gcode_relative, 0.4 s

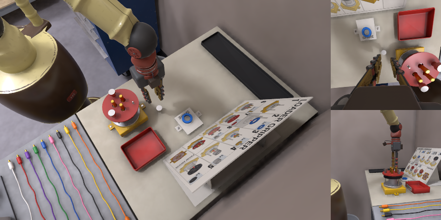R 621 90 131, 1 0 -100, -52 -86 0, 29. Base. Camera 851 -189 784, -23 35 -91, 89 45 -5

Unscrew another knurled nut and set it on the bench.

G91 G1 X-50.0 Y-20.1 Z38.9 A0.6 B-0.2 C-48.8 S29.3
